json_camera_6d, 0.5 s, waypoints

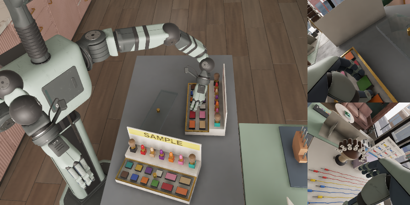R -195 171 793, 10 68 72, 75 43 -51, 81, tips 13 -10 103, 18 89 104, 3 90 105, -11 90 102. L 186 13 1460, -17 66 73, 14 -72 68, 31, tips 12 -17 104, 20 -61 105, 5 -60 104, -8 -35 47. Base. Camera 1120, -10 -68 -72
{"right": {"position": [-0.195, 0.171, 0.793], "rotation": [0.653, -0.596, 0.468, 0.751, 0.425, -0.505], "gripper": 0.081, "thumb": [0.013, -0.010, 0.103], "index": [0.018, 0.089, 0.104], "middle": [0.003, 0.090, 0.105], "ring": [-0.011, 0.090, 0.102]}, "left": {"position": [0.186, 0.013, 1.460], "rotation": [-0.975, -0.218, -0.034, 0.138, -0.721, 0.679], "gripper": 0.031, "thumb": [0.012, -0.017, 0.104], "index": [0.020, -0.061, 0.105], "middle": [0.005, -0.060, 0.104], "ring": [-0.008, -0.035, 0.047]}, "base": [0.000, 0.000, 0.000]}

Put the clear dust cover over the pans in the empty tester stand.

{"right": {"position": [-0.196, 0.172, 0.792], "rotation": [0.652, -0.596, 0.468, 0.751, 0.425, -0.506], "gripper": 0.081, "thumb": [0.013, -0.010, 0.103], "index": [0.018, 0.089, 0.104], "middle": [0.003, 0.090, 0.105], "ring": [-0.011, 0.090, 0.102]}, "left": {"position": [0.177, 0.001, 1.443], "rotation": [-0.975, -0.219, -0.033, 0.139, -0.720, 0.680], "gripper": 0.033, "thumb": [0.012, -0.016, 0.105], "index": [0.020, -0.061, 0.105], "middle": [0.005, -0.062, 0.105], "ring": [-0.008, -0.034, 0.052]}, "base": [0.000, 0.000, 0.000]}
